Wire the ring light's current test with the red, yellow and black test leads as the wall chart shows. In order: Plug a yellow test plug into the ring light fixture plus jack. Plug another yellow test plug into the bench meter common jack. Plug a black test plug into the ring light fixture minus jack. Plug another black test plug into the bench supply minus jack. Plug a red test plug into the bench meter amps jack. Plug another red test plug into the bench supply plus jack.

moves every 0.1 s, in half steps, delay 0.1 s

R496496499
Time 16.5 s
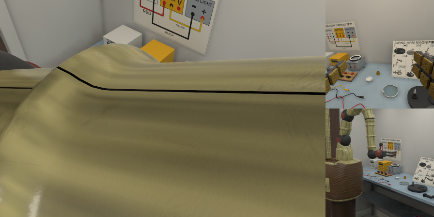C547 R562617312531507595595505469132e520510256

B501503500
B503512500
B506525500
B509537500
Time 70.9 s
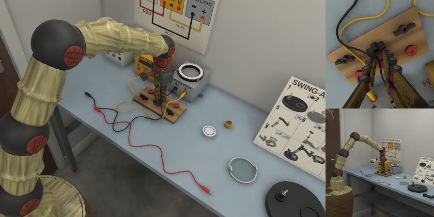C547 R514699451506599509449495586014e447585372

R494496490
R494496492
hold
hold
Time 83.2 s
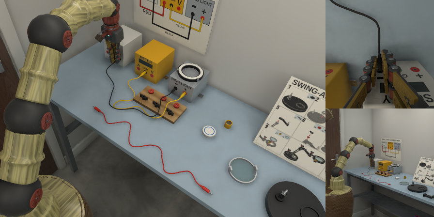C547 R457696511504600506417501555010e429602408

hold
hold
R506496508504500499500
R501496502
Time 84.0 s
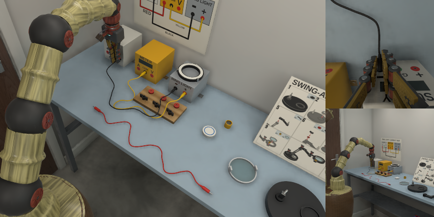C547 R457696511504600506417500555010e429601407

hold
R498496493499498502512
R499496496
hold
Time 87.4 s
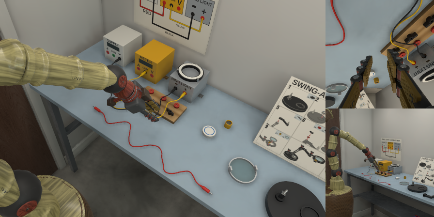C547 R510683406549582529491472596032e408571328

R560504398512532503500
R562506399512532503500
R562506399510532503500
R560508396509532505500
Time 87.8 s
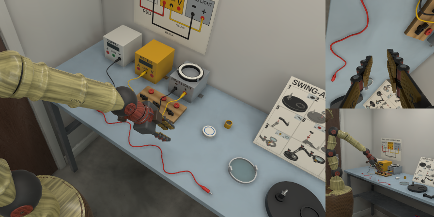C547 R522685385553581525512464592032e408571328

R560512396507532506500
R560516396507532506500
R557520400505532505500
R553524407505532505500
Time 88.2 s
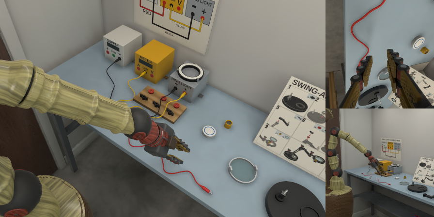C547 R534688365554582518534459585032e414571331

R549526420502530507500
R539526444500526506500
R525520470499518504500
R512510487
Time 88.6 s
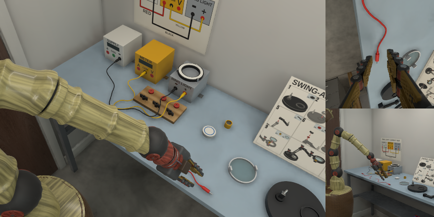C547 R542694353552585510550460577032e423572332

R504500495
hold
hold
hold
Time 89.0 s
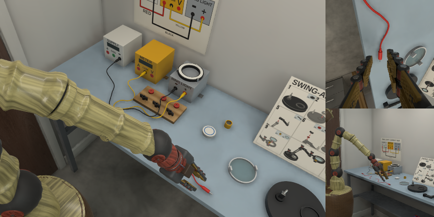C547 R543694352553584509551460576032e424572332

hold
R496498501
hold
R496496499500502500500
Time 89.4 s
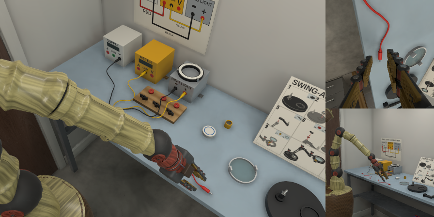C547 R543695352553585509551460576032e424572332

hold
R498496499
R500498500499500502490
R508500502497500512500
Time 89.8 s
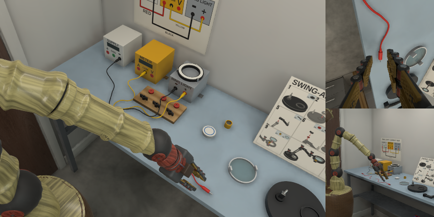C547 R543695352551585508552462576032e425572332

R519506505494500521500
R527514506492498529500
R529524506490498535500
R526526505490500535500
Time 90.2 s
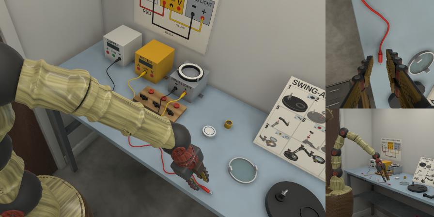C547 R549699354531595503558479578022e439574335

R522528504490500535500
R514526502491500533500
R510522501492500529500
R504516499494500521500
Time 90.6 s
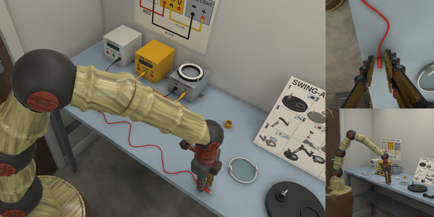C547 R552705354508600496561498579022e456580339

R502510499497500510478
R498502499499500502500
R496500499
hold
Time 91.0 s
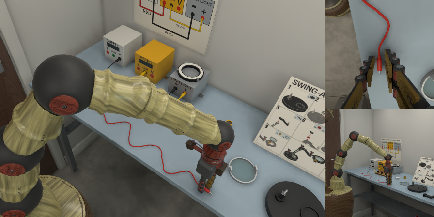C547 R552706354506600496561500579017e460582340

hold
R498500499500500500500
hold
hold
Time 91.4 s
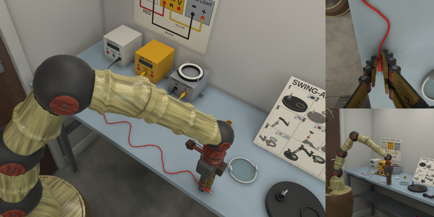C547 R552706354506600496561500579010e460582340

hold
R494482500
R486464506502498499500
R472436519507494496500
R454420529512490493500
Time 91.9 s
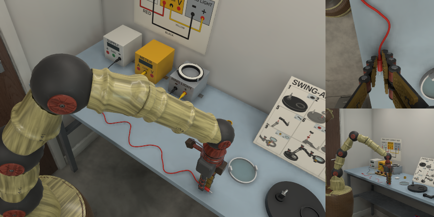C547 R550700356507600498560498580010e455579339

R444410538515486492500
R436412544517484490500
R435416548517482490500
R432420549517480490500
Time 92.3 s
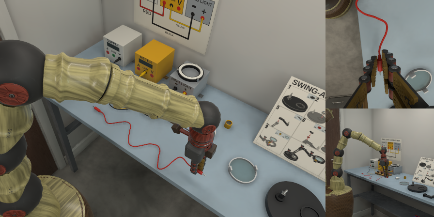C547 R538682365514598510550484585010e434572336

R430422551515480490500
R427424552515480490500
R427424554515478490500
R426426556513478489500
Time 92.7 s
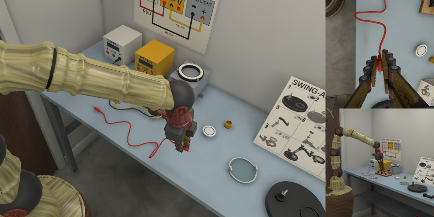C547 R523667376520595523535472589010e414570331

R426428556511478489500
R425430558511478489500
R425430558512478487500
R425434560510478486500
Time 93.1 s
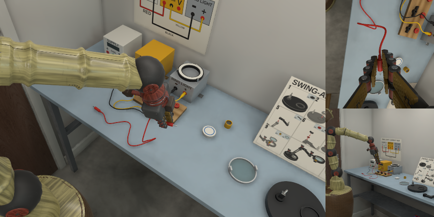C547 R508652389525591533518462591010e397571323

R424436562508478488500
R426438564508476488500
R425442566506476487500
R425444566504476487500
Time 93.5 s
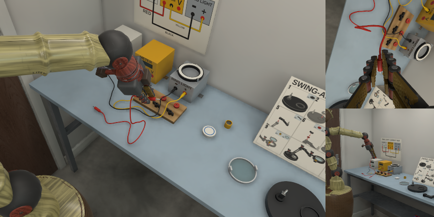C547 R494641400528587540502458591010e388573313

R426448571501476488500
R425454574499474487500
R426462579497474489500
R427468581497474489500
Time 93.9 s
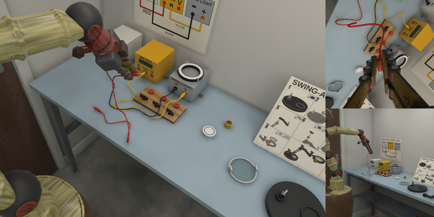C547 R479632416530585544482460590010e392574305

R430480586494476490500
R431492591492476492500
R438508595490476493500
R447526593489474495500
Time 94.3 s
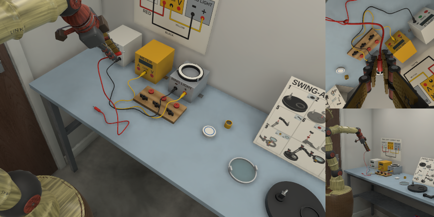C547 R463629437529586543462469587010e403571310

R460546591488476497500
R472562586487476496500
R488578578484476498500
R499588568484478498500
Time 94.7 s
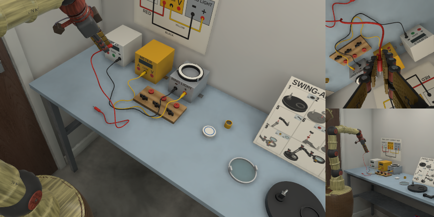C547 R456642455524589538447479582010e411569328

R512594560485480500500
R518596553485478500500
R526600547483478501500
R531600544483480501500
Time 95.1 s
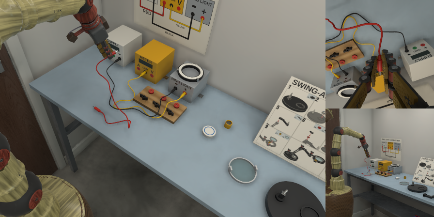C547 R459659466519593531436488576010e417571349

R534598543482480503500
R538594544482480503500
R542590543484482506500
R545586546484482506500
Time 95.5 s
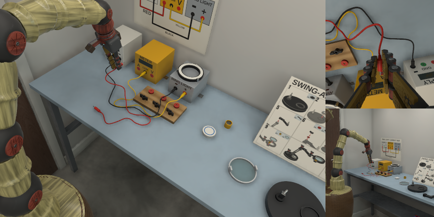C547 R467683477512598519425496566010e425579371

R547574547484482506500
R543558547484484506500
R533534538488488507500
R524514525491492504500
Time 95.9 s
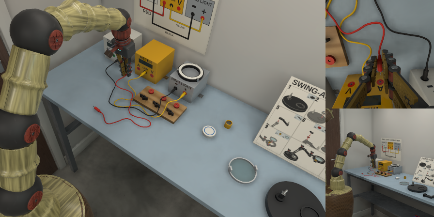C547 R476696487505600507418500558010e435590390

R514498510
R504496501500500500500
hold
hold
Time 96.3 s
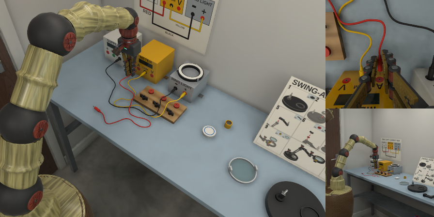C547 R478696488504600506417500556010e436592392

hold
hold
hold
R501496496
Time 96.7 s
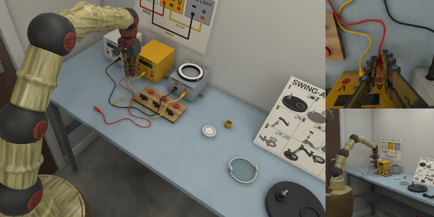C547 R478697488504600506418500557010e436592392

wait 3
R502496499
R506496500500498500500
R508494502500496500500
R510494503
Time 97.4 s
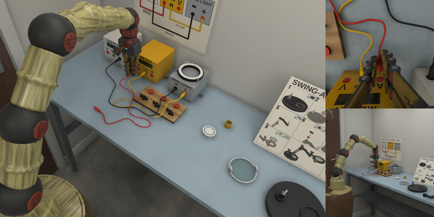C547 R479697489504600505417500555010e437593393

R509494505500498500500
R507496504
R507496506
R507496506
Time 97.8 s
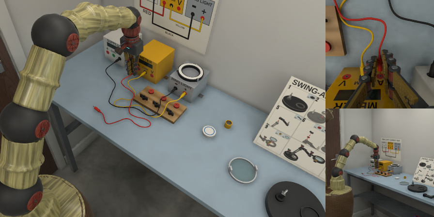C547 R480696490504600505416500555010e438594394

R507496506
R509496507502500499500
R508496508
R509496511
